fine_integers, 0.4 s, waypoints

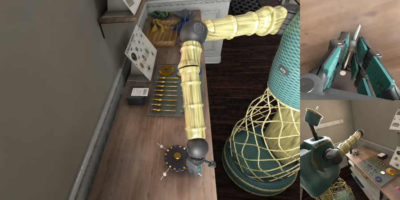R 696 221 39, 0 0 -100, 80 60 0, 15. Camera 869 554 966, -4 -68 -73, -97 20 -13
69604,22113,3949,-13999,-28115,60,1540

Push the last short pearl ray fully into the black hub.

69972,21583,3961,-14003,-28132,86,7
